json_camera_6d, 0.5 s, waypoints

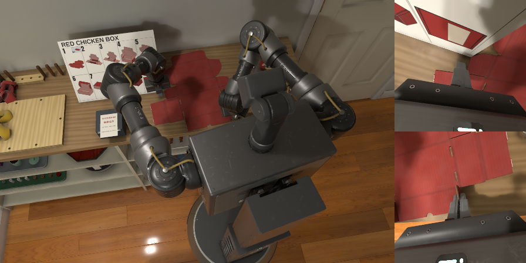R 150 -96 1362, -9 0 100, 97 -23 9, 2. L -181 -185 1437, 0 37 93, 97 -23 9, 0. Base. Camera 1226, -3 -44 -90
{"right": {"position": [0.150, -0.096, 1.362], "rotation": [-0.233, -0.972, -0.020, 0.968, -0.234, 0.088], "gripper": 0.002}, "left": {"position": [-0.181, -0.185, 1.437], "rotation": [-0.250, -0.901, 0.355, 0.968, -0.235, 0.087], "gripper": 0.000}, "base": [0.000, 0.000, 0.000]}

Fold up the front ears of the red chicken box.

{"right": {"position": [0.145, -0.117, 1.362], "rotation": [-0.249, -0.899, 0.360, 0.968, -0.235, 0.085], "gripper": 0.000}, "left": {"position": [-0.181, -0.185, 1.437], "rotation": [-0.250, -0.901, 0.355, 0.968, -0.234, 0.087], "gripper": 0.000}, "base": [0.000, 0.000, 0.000]}
